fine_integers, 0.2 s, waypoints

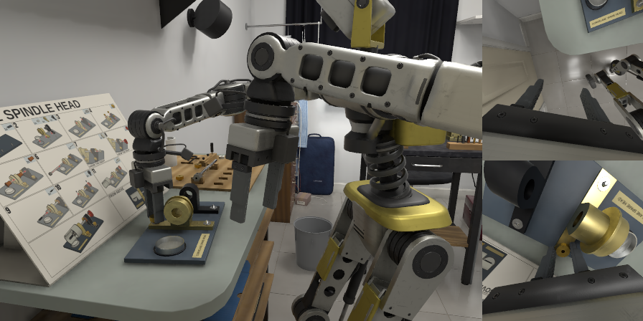R 540 28 904, 0 0 -100, -52 85 0, 28. L 353 320 1030, 15 0 -99, -68 -72 -10, 72. Base. Camera 427 793 1229, -11 -96 -26, -99 12 -2
54009,2792,90354,8529,-30196,-11,2839,35305,31996,103047,-28597,11495,-2123,7214,0,0,0

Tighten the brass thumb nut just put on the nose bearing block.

53993,2780,90350,5596,-30875,-17,1639,35301,32005,103045,-28598,11495,-2123,7214,0,2,3
